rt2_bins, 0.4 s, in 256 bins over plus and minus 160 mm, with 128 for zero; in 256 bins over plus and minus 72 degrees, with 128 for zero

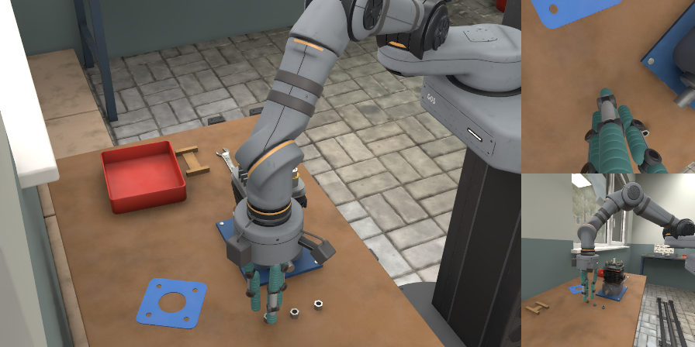R 578 182 35, 0 0 -100, -14 -99 0, 26. Base. Camera 863 844 852, -30 -74 -61, -92 38 0

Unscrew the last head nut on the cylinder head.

0 113 107 197 128 128 68 203 128 128 128
